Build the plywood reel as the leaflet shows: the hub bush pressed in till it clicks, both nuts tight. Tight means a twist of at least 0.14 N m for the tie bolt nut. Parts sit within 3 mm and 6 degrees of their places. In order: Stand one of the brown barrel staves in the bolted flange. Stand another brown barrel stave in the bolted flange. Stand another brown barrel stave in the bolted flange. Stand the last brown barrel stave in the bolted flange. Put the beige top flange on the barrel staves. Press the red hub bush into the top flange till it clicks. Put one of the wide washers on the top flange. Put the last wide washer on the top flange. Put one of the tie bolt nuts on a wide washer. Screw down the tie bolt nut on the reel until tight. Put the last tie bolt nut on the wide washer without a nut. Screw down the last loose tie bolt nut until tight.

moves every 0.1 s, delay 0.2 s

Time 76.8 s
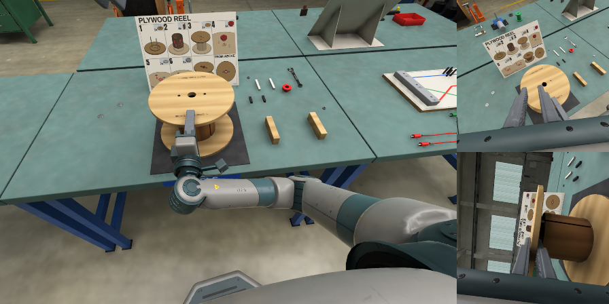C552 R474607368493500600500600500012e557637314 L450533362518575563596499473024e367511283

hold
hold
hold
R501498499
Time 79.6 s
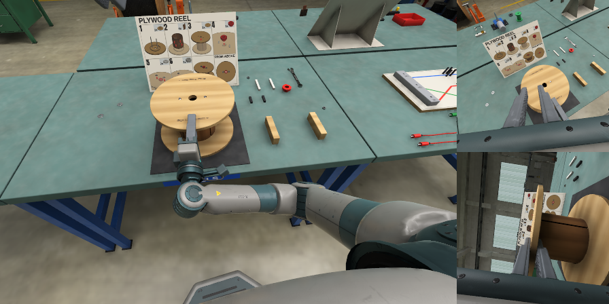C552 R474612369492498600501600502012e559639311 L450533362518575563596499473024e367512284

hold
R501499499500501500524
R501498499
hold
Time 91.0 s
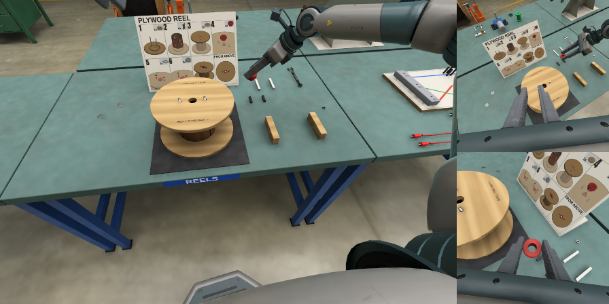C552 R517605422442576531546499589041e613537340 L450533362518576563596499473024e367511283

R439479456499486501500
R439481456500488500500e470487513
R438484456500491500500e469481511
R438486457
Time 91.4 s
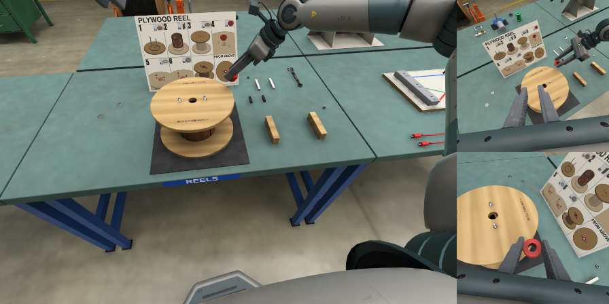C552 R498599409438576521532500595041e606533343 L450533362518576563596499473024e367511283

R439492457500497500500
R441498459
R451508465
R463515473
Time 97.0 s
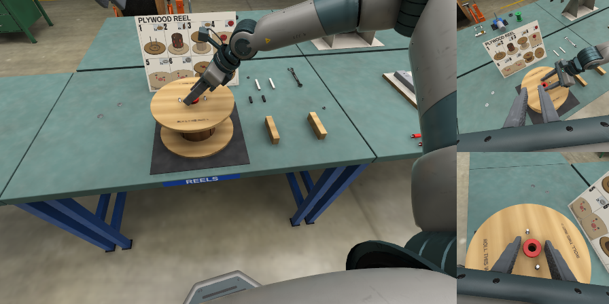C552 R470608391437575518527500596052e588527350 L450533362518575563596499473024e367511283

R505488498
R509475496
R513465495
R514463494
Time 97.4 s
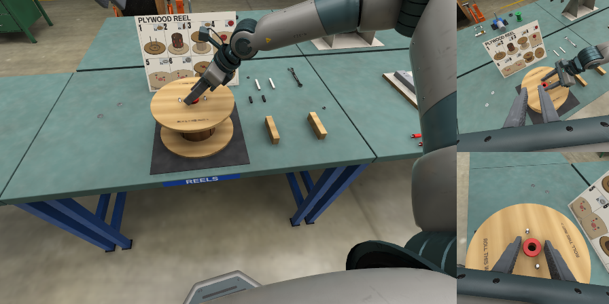C552 R471605390437575518527500596052e589526349 L450533362518576563596499473024e367511283

R511472495
hold
R503493498
hold
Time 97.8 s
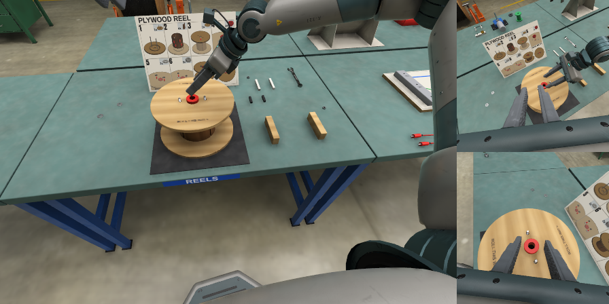C552 R475596389437575518527500596052e594523347 L450533362518575563596499473024e367511283

hold
hold
R500499498
hold
hold
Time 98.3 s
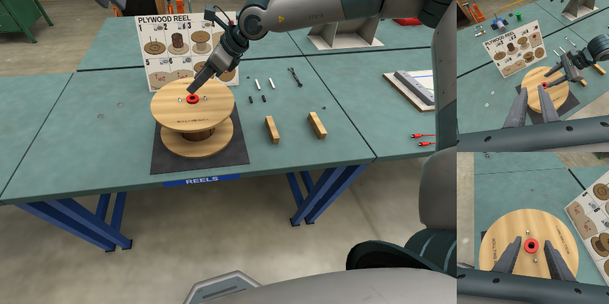C552 R475596389437575518527500596052e594522346 L450533362518575563596499473024e367511283

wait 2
R508493500 L493508503
R518485503e515498494 L484518507
R532475507e526498489 L473533514500501500500
R542468510 L465543518500502500500
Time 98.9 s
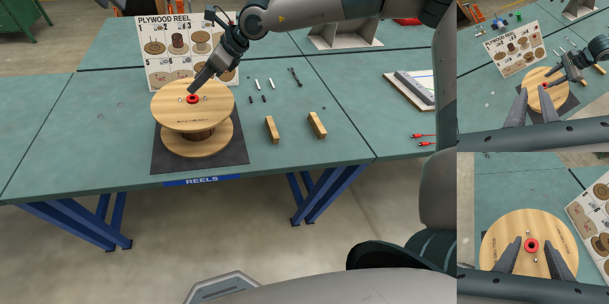C552 R477595390437575518527500596052e596522345 L449535363518575563596499473024e366513283

R550463512 L459550521500502500500
R553460513 L456553523500502500505
R554459513 L455553523500503500500
R553460512 L455554523
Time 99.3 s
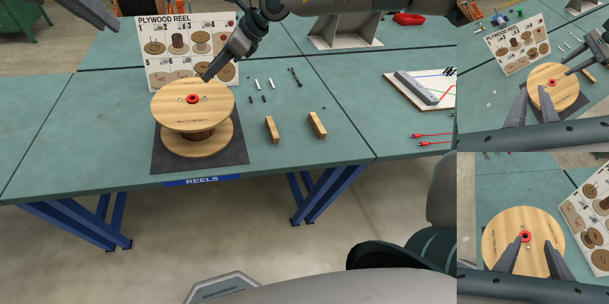C552 R490584393437575518527500596052e607522340 L437549369520576562596499471029e359525280

R546465511e525499484 L455554523501503500500e482538485
R537471508 L454555524501502500505
R524481505 L454554524501502500500
L454554523500502500500
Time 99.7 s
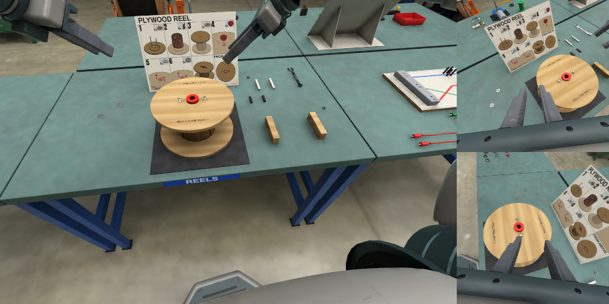C552 R505573397436575518527500596052e617522334 L424566377522576562595499468034e352537275

L454554523500502500500
L455554523500502501506
L455554524501502501500
L455554523501502501500e499526499
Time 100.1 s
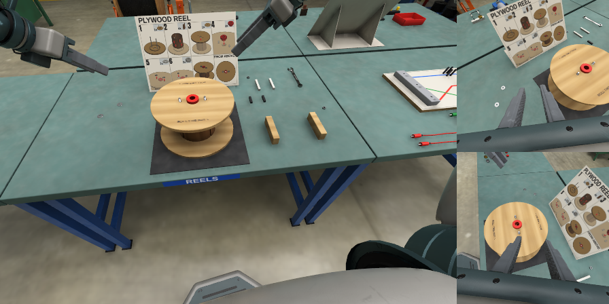C552 R509571398437575518527500596052e619522333 L410583385523576561594499466040e350547272

L455554523501502500500
L455554523501502500504
L455554524501502500500
L455554524501502500500
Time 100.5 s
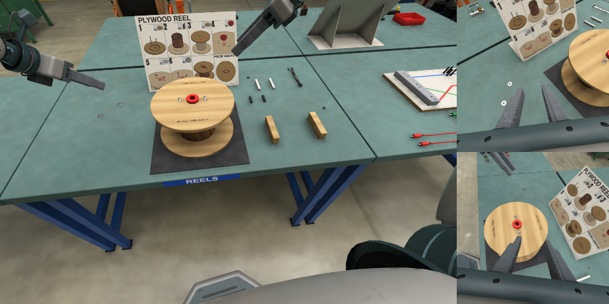C552 R509571398437575518527500596052e619521333 L396600392525576560593499463044e349555272

L455554524501502501500
L455553523501502501500
L456553523501502501500
R501499499 L456552523500502501500
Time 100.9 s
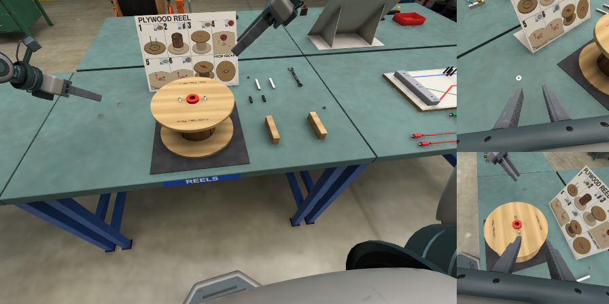C552 R509571398437575518527500596052e619521333 L382617400527576560592499460044e352564275

L462546520
L469538516500501500500
L481524510
hold
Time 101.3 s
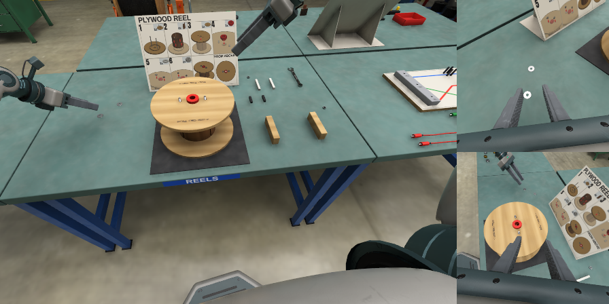C552 R509571398437575518527500596052e619521333 L370632407528576559591499458044e359572282

L497503501501500501500
hold
hold
hold
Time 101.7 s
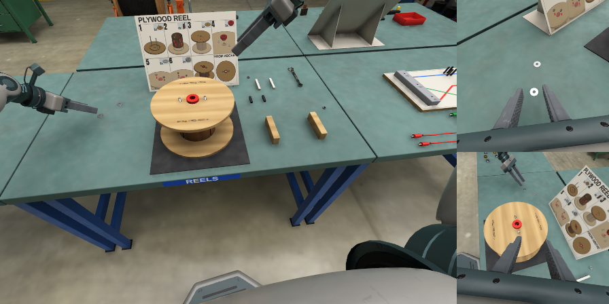C552 R509571398437575518527500596052e619521333 L367635409528575559591499458044e361574284

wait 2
L502498499
hold
R501499499 L502498499
hold
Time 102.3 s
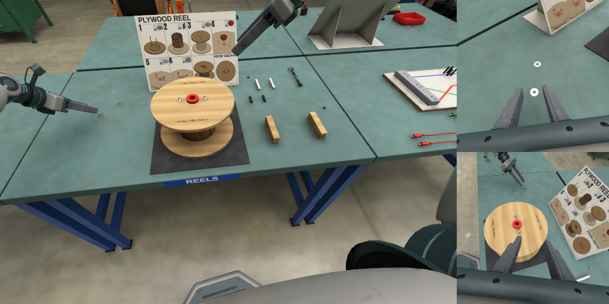C552 R509571398437575518527500596052e619521333 L367635409528575560591500458044e361574284

hold
R500499499 L503506503
L505514507500500500492
L506521511
L506523511
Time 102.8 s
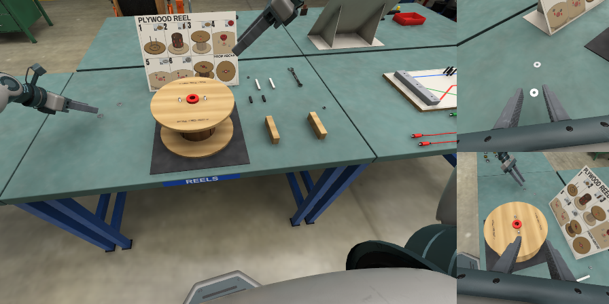C552 R509571398437575518527500596052e619521333 L368636410528575559591500458037e362575285

L505522509
L504519506
L503512503
hold
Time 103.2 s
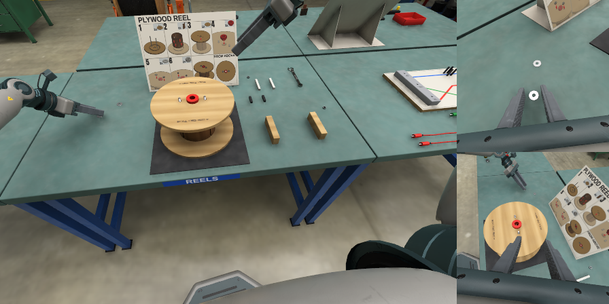C552 R509571398437575518527500596052e619521333 L369644413528576559591500458036e367579290

hold
hold
L501500499500500500464
hold
hold
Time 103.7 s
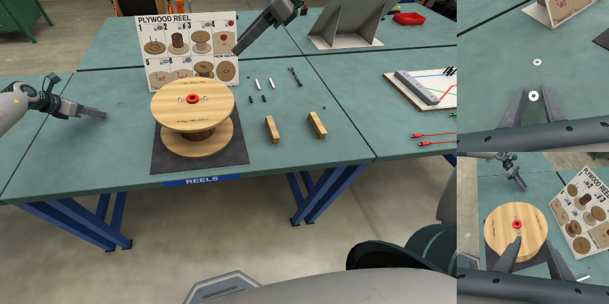C552 R509571398437575518527500596052e619521333 L370645414528575560591500458036e368580291

hold
L500499498
L500492498
L500485498
L500477499
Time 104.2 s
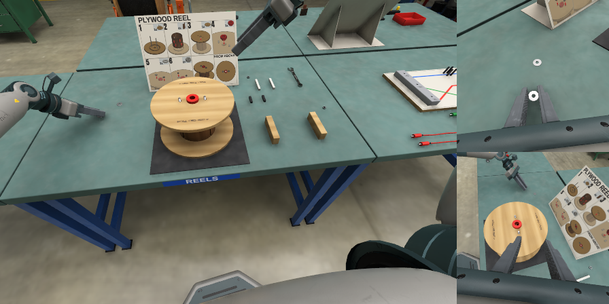C552 R509571398437575518527500596052e619521333 L370645414528575560591500458022e368580291

L501474499
L501480498
L501488498
hold
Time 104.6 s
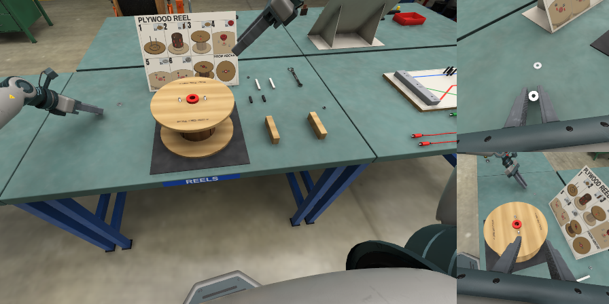C552 R509571398437575518527500596052e619521333 L370639414528575559591500458022e366576290

L500497499
hold
hold
L509490496
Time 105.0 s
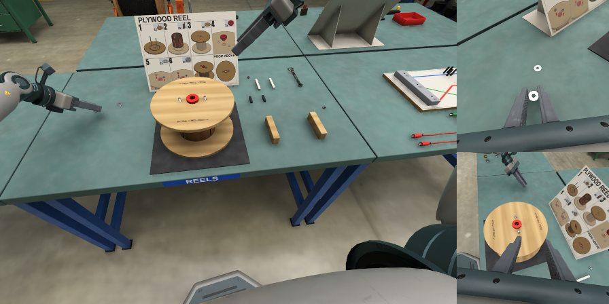C552 R509571398437575518527500596052e619521333 L370638414528576559591500458022e366576290

L519480494
L534468490
L547461487500501500500
L556458485500502500500
L562457484500504499500
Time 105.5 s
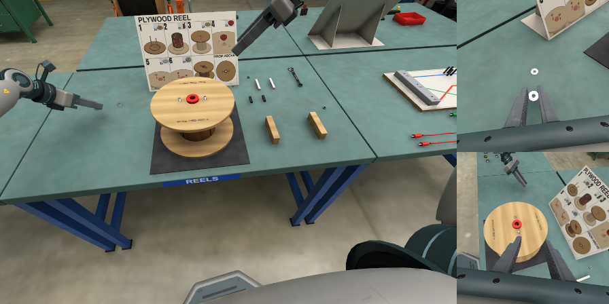C552 R509571398437575518527500596052e619521333 L376632412527575560591500458022e362572286

L565459483500508499500e496478501
L567461482500511499500
L569463481499514500500
L570466480499516500500
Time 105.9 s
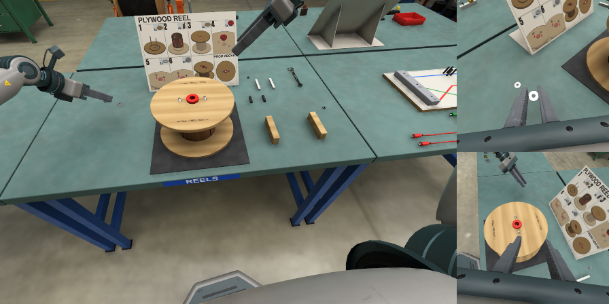C552 R509571398437575518527500596052e619521333 L394619408530575559589500454022e358565284

L571467481500516500500
L572469480500516499500
L572470480500516499500
L573473480500517499500
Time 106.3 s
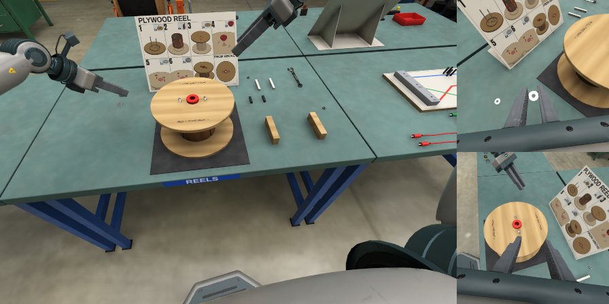C552 R509571398437575518527500596052e619522333 L415609402538576553581501441022e360560286

L574476479500517500500
L574479479500516500500e521489524
L575485479500516500500
L572493479500515500500
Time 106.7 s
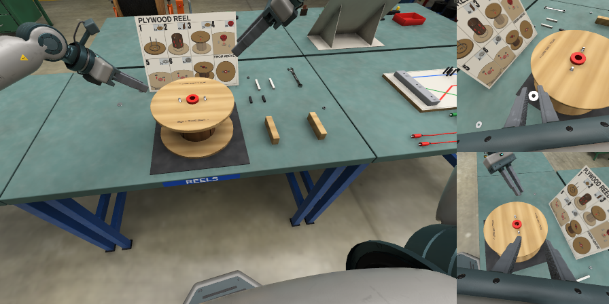C552 R509571398437575518527500596052e618522333 L438601396547575546569500428022e365558292

L560504482500514500500
L545514486500512500500
L527514491
L513509495500504499500
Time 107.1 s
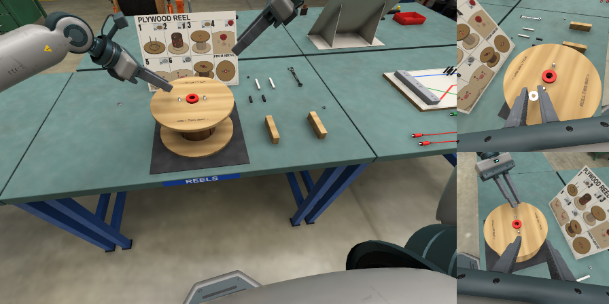C552 R509570398437575518527500596052e618521333 L459599391553576538557501418022e371556298

hold
hold
hold
hold
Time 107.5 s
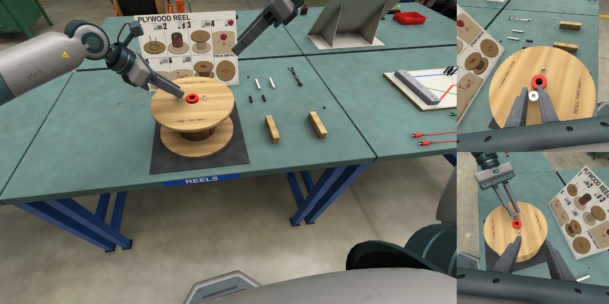C552 R509570398437575518527500596052e618521333 L464602389556575535553500415022e372558299

hold
hold
L499500498
L498500498
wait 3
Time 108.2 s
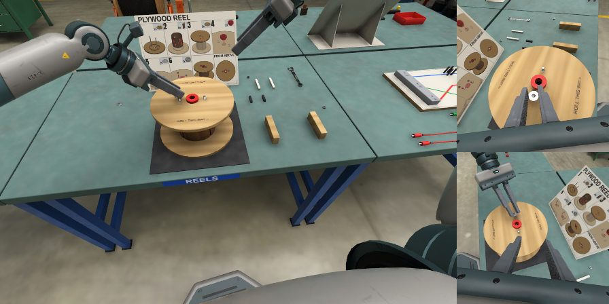C552 R509570398437575518527500596052e618521333 L463603389556575535553500415022e372559299

hold
L501502500
L501505502
L501506502
L501505501
L500504499500499501500
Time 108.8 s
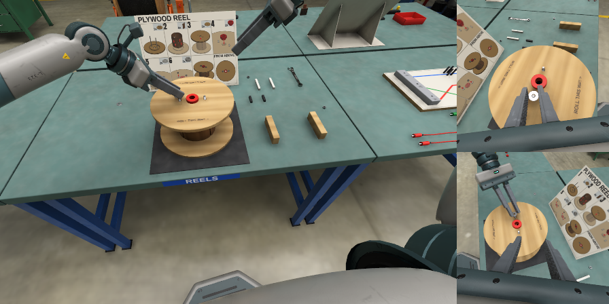C552 R509570398437575518527500596052e618521333 L464604390556575535553500415022e373559300

L500504498
L500504498
L500505499500500500500
L499506499
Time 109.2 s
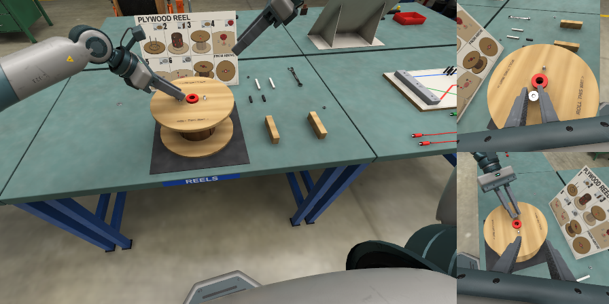C552 R509570398437575518527500596052e618521333 L464605390555576535554500416022e373560300

L499506499
hold
hold
hold
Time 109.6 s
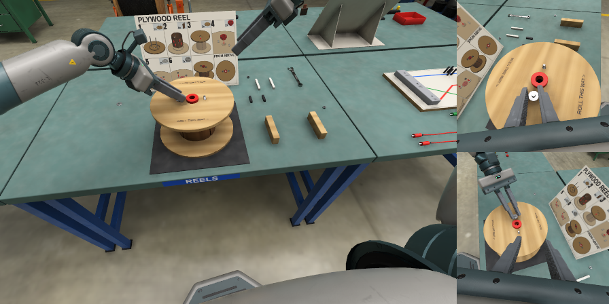C552 R509570398437575518527500596052e618521333 L464607390555576535553500416022e373561300

hold
L500499499500500500515
L500499499500500500507
hold
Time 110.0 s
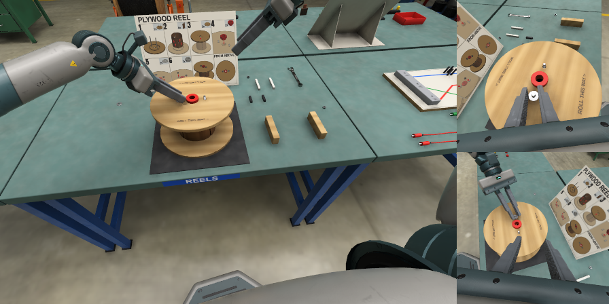C552 R509570398437575518527500596052e618521333 L464608390555576535554500416036e373561300

hold
L497493497
L493483494
L489472492
L487465490
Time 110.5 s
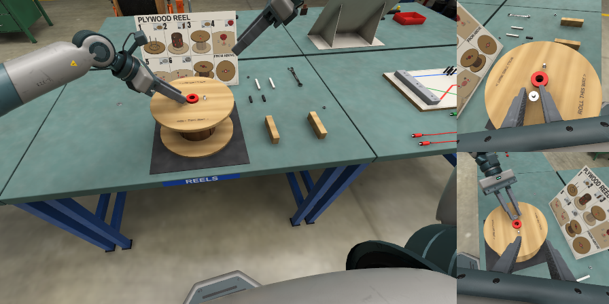C552 R509570398437575518527500596052e618521333 L464607390555576535553500416029e373560299

L489468491
L493479494
L496489497
L499496498
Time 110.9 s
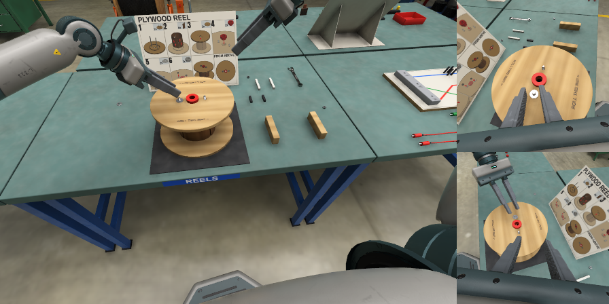C552 R509570398437575518527500596052e618521333 L460598388555576535554500416029e370556297

hold
hold
hold
L489496504500497500500
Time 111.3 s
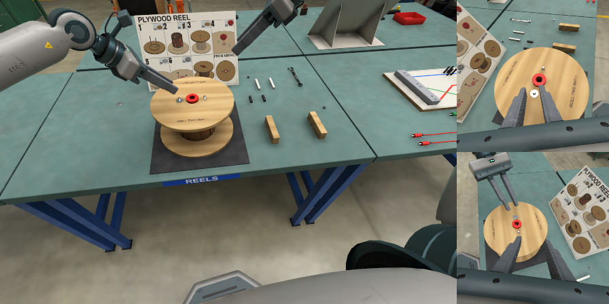C552 R509570398437575518527500596052e618521333 L460596387555576535554500416029e370555297

L476495511500493500500
L458496521501487500500
L445501528501483499504
L436507532501481499500
L432513534500479499500
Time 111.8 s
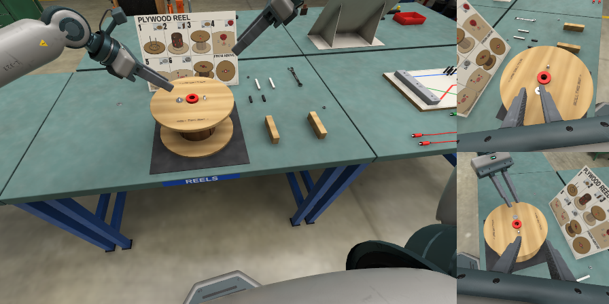C552 R509570398437575518527500596052e618521333 L452595391552576539560500420029e367555295

L432519534501479500500e493505492
L433523534501478500507
L434527532501478500500
L435530532501478500500
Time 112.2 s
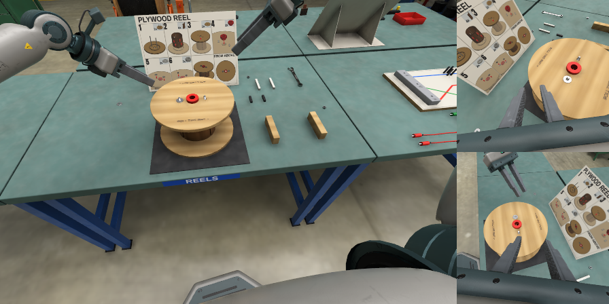C552 R509570398437575518527500596052e618521333 L432600402544575550576499435040e365556292

L436533531501478500500
L437537530501478501500
L438539529501478501500
L440541529501479501504
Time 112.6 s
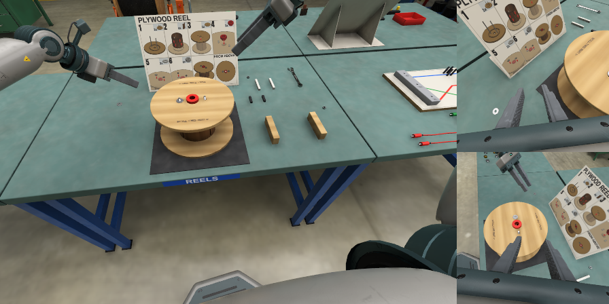C552 R509571398437575518527500596052e618521333 L412610413531575559589499454040e365561292

L443544527501479500500
L446546525501479500500
L455543520501481500500
L464537516501484501500
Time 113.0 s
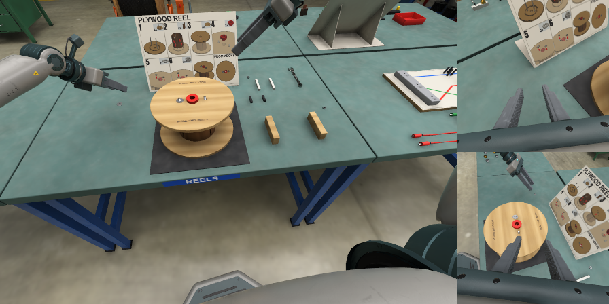C552 R509571398437575518527500596052e619521333 L394623422518575564597499474044e369567295

L478524509
L488512505
L496504501
hold
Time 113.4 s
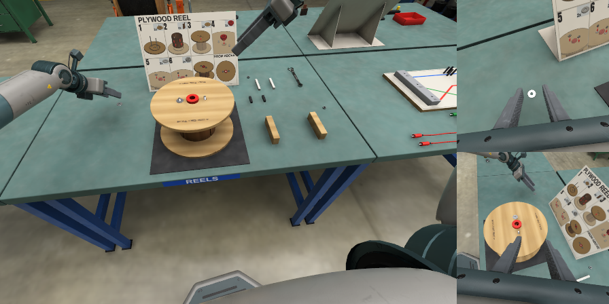C552 R509571398437575518527500596052e619521333 L383634427507574566599499490044e373571297

hold
hold
hold
hold
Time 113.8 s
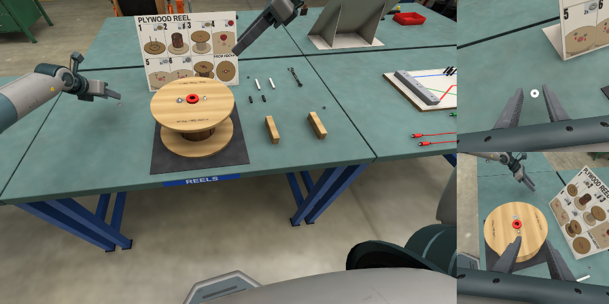C552 R509571398437575518527500596052e619521333 L383635428506574567600500491044e373571298

L501498498
hold
L501498498
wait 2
L501507502500499500500
L502515506500499500492
L503523510
L502524510
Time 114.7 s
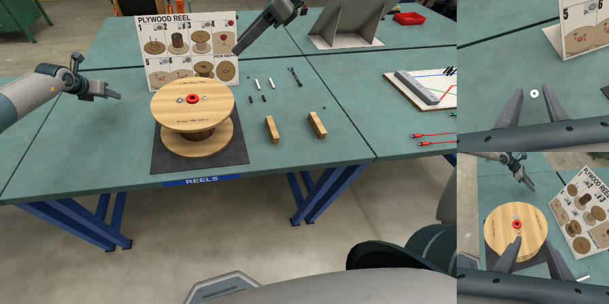C552 R509571398437575518527500596052e619521333 L383635428506574567600500491044e374572299

L502522509
L501519506
L500512503
hold
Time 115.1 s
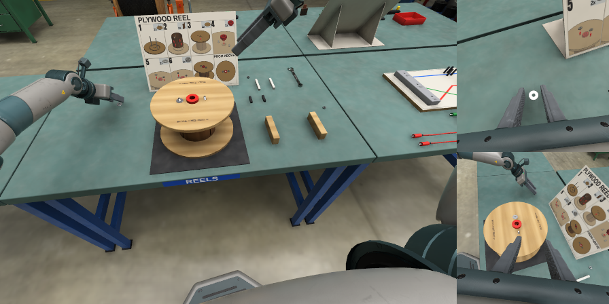C552 R509571398437575518527500596052e618521333 L383643431506574567600500491036e381577302

hold
L500500498
hold
L500500498500500500464
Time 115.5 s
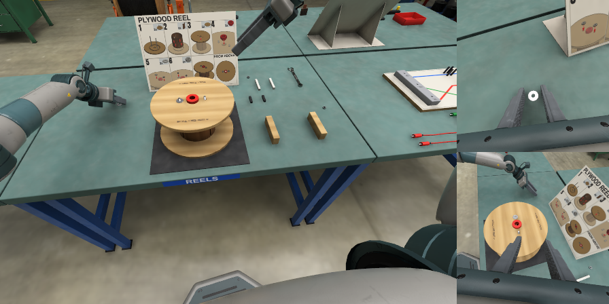C552 R509571398437575518527500596052e618521333 L383645433506574567600500491036e382578303

hold
hold
hold
L501496498
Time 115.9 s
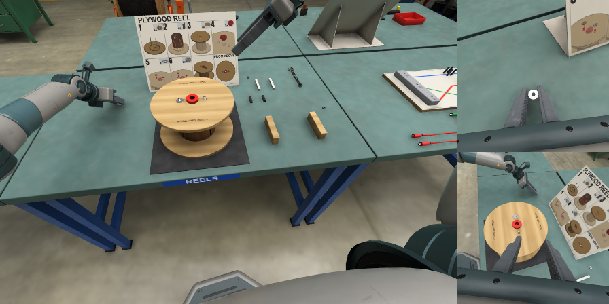C552 R509571398437575518527500596052e618521333 L383645433506574567600500492022e382578303

L500488498
L500481498
L500474498
L501477498
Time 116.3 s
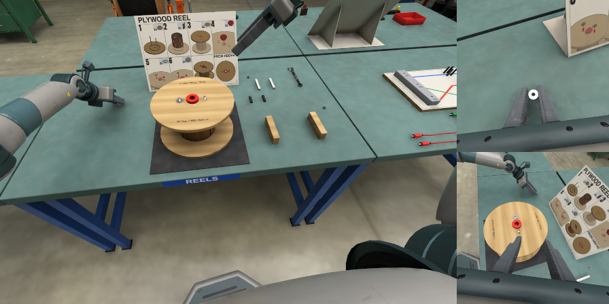C552 R509571398437575518527500596052e619521333 L383643432506574567600500492022e381576303

L501484498
L501492498
hold
hold
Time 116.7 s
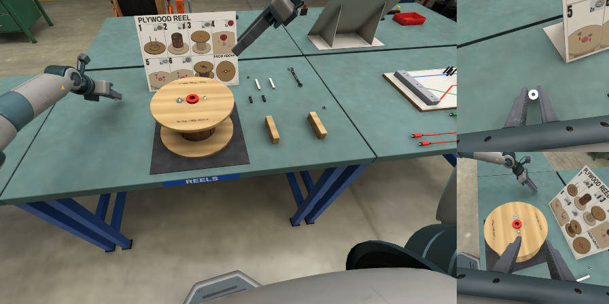C552 R509571398437575518527500596052e619521333 L383638432506574567600500491022e380574303

hold
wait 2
L509490495
L519480491
L533468485
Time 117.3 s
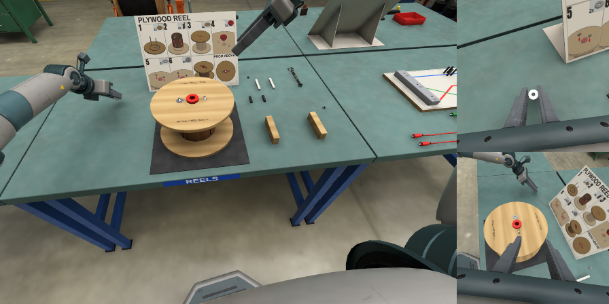C552 R509571398437575518527500596052e619521333 L384637432506574567600500491022e379573302

L543460481
L552456478
L556456476500501500500e490473496
L560457475500507500500
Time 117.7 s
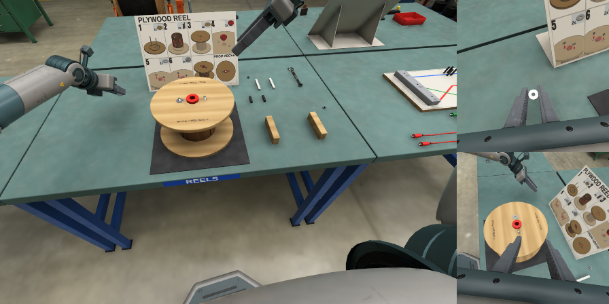C552 R509571398437575518527500596052e619521333 L395627428505574567600500492022e374567299

R500499499 L563459474499514500500
L566460474499519499500
L567461473499522499500
L568463472499523499500
